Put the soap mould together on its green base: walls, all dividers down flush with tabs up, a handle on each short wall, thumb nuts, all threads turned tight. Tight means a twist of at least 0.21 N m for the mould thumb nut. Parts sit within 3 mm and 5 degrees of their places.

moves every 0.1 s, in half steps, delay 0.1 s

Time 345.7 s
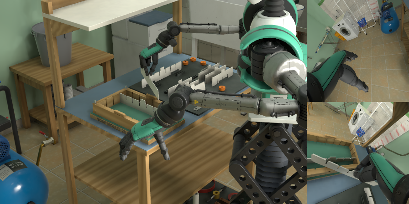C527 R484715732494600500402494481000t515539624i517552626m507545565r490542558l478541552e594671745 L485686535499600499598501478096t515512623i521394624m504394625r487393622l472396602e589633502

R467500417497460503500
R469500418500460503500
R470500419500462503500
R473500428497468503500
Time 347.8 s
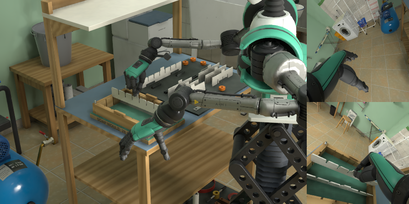C527 R472722700492599493424490435000t515539624i517552626m507545565r490542558l478541552e575681733 L485686535499600500598501478096t515512623i521394624m504394625r487393622l472396602e589633502

R500510500
R500510500
R500508500
R500508500
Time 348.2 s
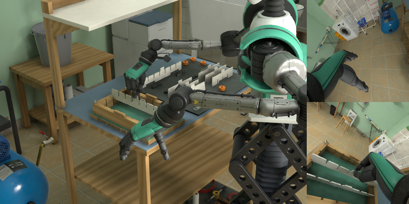C527 R472725700492599493424490435000t515539624i517552626m507545565r490542558l478541552e575682733 L485686535499600500598501478096t515512623i521394624m504394625r487393622l472396602e589633502

hold
hold
hold
R501510501
R501522501
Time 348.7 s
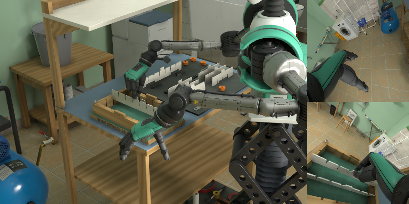C527 R472725700492599493424490435000t515539624i517552626m507545565r490542558l478541552e575682732 L485686535499600500598501478096t515512623i521394624m504394625r487393622l472396602e589633502

R501530499
R500528500
R500528500
R500524500
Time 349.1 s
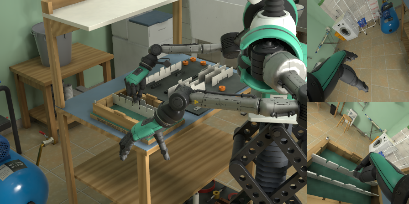C527 R472731700492599493424490435000t515539624i517552626m507545565r490542558l478541552e575683731 L485686535499600500598501478096t515512623i521394624m504394625r487393622l472396602e589633502

R500514500t502508498i501494498r499501499
Rt502506498i501495498
Rt500502500i500499500r501500500
Rt499500500i500501501r501499501
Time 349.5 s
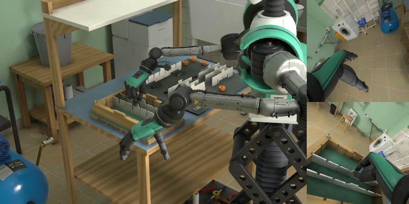C527 R472734700492599493424490435000t515538625i517551625m507545565r490542557l478541552e575684730 L485686535499600500598501478096t515512623i521394624m504394625r487393622l472396602e589633502

Rt500499500i500502501
Rt500499499i500502500
Rt500498500i499502500
R500500500t500494500i498511501m500500501r500500501l500499501
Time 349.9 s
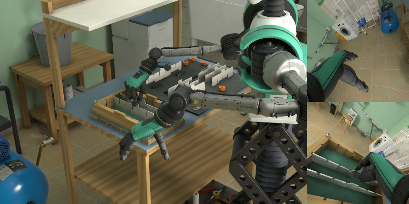C527 R472734700492599494424490435000t515536625i517553626m507545565r491541558l478541552e575684730 L485686535499600500598501478096t515512623i521394624m504394625r487393622l472396602e589633502

Rt500494500i498513499m500499505r499500503l501498503
Rt501496500m500500506r499500504l500499502
Rt501500500i500505499m500500503r499500504l501498503
Ri500499500m500500502r500501503l501498503
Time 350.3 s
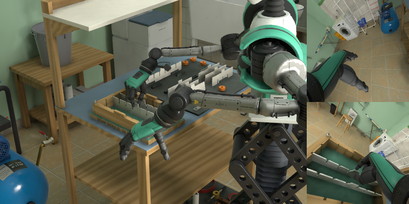C527 R472734700492599494424490435007t515531625i515562626m507544569r490541561l479540554e575684730 L485686535499600500598501478096t515512623i521394624m504394625r487393622l472396602e589633502

Rm499500502r500500502
Rt500501500r500500502l500500502
Rm500500502
Rr500499501
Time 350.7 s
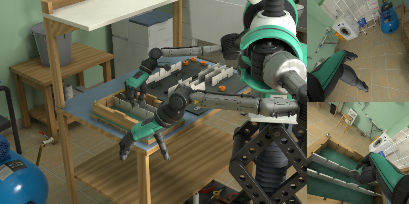C527 R472734700492599493424490435006t515532625i515561626m506544572r490541565l479538558e575684730 L485686535499600500598501478096t515512623i521394624m504394625r487393622l472396602e589633502

Rr500499501l500501501
Rm500499501
R500496500
R501478501l500500501
R503458506500502500500
R506450520500508500500
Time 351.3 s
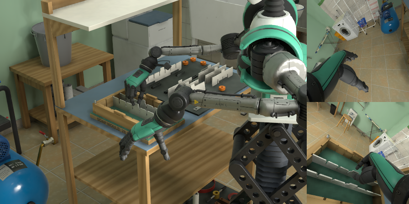C527 R472731700492599493424490435005t515532625i515561626m506543574r490540566l479539559e575684731 L485686535499600500598501478096t515512623i521394624m504394625r487393622l472396602e589633502

R510454535501516499500
R516468552500524497500
R520482565500528497500
R523490576500532497500
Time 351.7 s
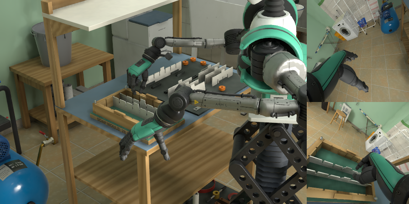C527 R475723709492600495416491446005t515532625i515561626m506543574r490540566l478539560e579681735 L485686535499600500598501478096t515512623i521394624m504394625r487393622l472396602e589633502

R526490585500538497500
R527490589503540497500
R527492589503540497500
R526494590501540496500
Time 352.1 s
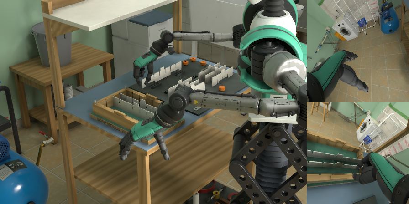C527 R480721727493600498405493470005t515532625i515561626m506543574r490540566l478539560e588677741 L485686535499600500598501478096t515512623i521394624m504394625r487393622l472396602e589633502

R526496590500538497500
R526498590500538497500
R526502590501540496500
R526504590501540496500
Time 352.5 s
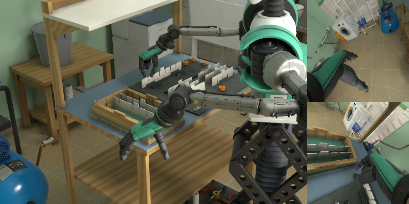C527 R485720746494600500400494498005t515532625i515561626m506543574r490540566l478539560e595672745 L485686535499600500598501478096t515512623i521394624m504394625r487393622l472396602e589633502

R526508590501540496500e517480511
R526510590500540497500
R524512592500540497500
R526516590500540497500
